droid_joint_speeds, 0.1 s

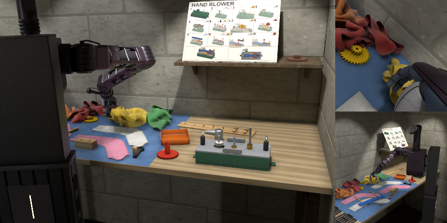R joints 83 45 -115 104 34 -52 97, 533 -153 77, 1 11 -99, 99 -13 0, 46, tips 13 10 104, 20 68 105, 5 69 105, -8 34 56, -18 33 50. Torso joints 709. Base. Camera -1137 -423 579, 96 -2 -29, -3 -100 -4

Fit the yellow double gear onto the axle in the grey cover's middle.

[-0.13, -0.66, -0.03, -0.92, 0.33, 0.61, -0.32, 0.43, 0.000, 0.000, 0.000, 0.000, 0.000, 0.000, 0.000, 0.000, 0.000, 0.000, 0.000, 0.000, 0.000, 0.000, 0.000, 0.005, 0.000, 0.000, 0.00]
